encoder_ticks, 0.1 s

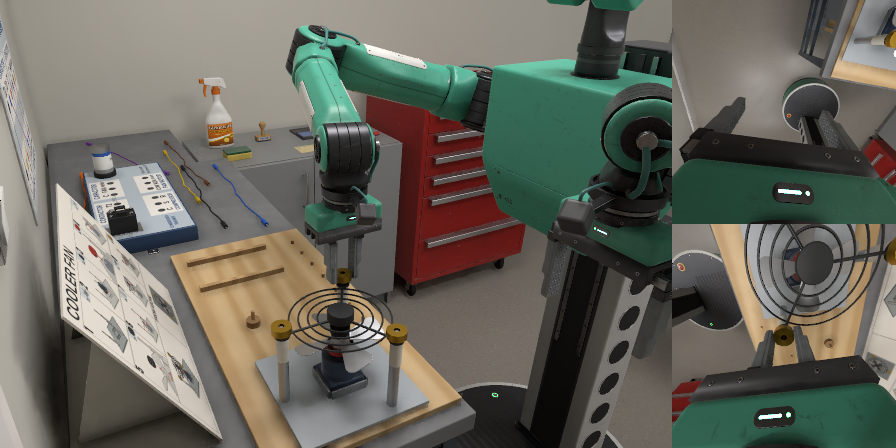R joints 107 15 -106 94 -74 78 163, 564 10 161, 1 0 -100, 100 3 1, 29. L joints 112 73 -90 123 107 -104 52, 436 356 264, 0 0 -100, 0 -100 0, 110. Torso joints 618. Base. Camera 903 650 605, -41 -80 -44, -89 45 1
3271,2223,845,3119,1204,2935,3905,29,3321,2876,1025,3447,3268,867,2642,110,618,0,0,2048

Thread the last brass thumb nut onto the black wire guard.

3271,2222,845,3119,1204,2936,3904,44,3321,2876,1025,3447,3267,867,2642,110,619,0,0,2048
